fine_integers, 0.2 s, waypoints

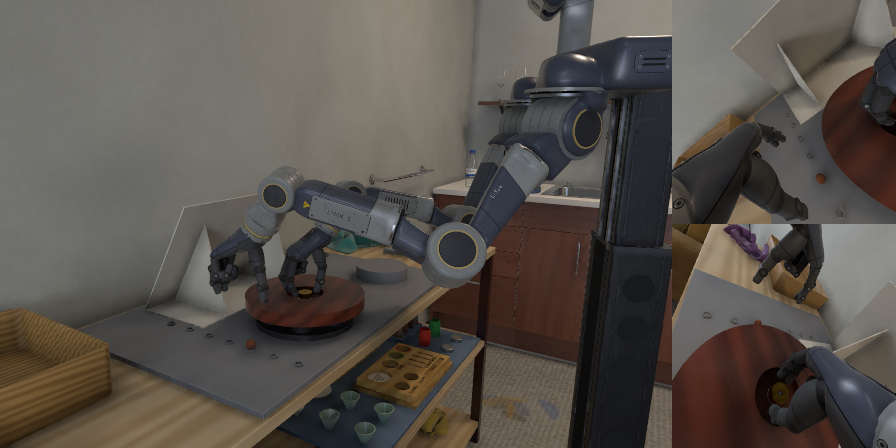R 568 118 86, -1 -1 -100, 81 59 -1, 38, tips 15 20 124, 24 73 125, 6 73 125, -10 40 65, -22 40 57. L 642 299 137, 0 0 -100, -95 32 0, 92, tips 15 7 124, 24 -101 126, 6 -101 125, -10 -40 66, -22 -39 60. Base. Camera 269 1132 455, 22 -96 -20, -97 -22 1
56793,11757,8650,-14271,-27939,145,3754,1471,2039,12412,2365,7307,12518,642,7279,12469,-975,4012,6482,-2184,4036,5711,64163,29934,13721,18252,-25521,-6,9235,1505,665,12406,2376,-10054,12559,597,-10086,12503,-997,-3998,6581,-2165,-3933,5973,0,0,0

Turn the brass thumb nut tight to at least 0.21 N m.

56858,11826,8599,-7482,-30449,49,3743,1421,2011,12411,2363,7235,12515,641,7286,12466,-1027,3994,6431,-2182,4037,5851,64206,30011,13672,18254,-25521,-16,9364,1497,679,12401,2382,-10047,12562,600,-10065,12504,-997,-4070,6607,-2103,-3911,5895,-13,-53,5
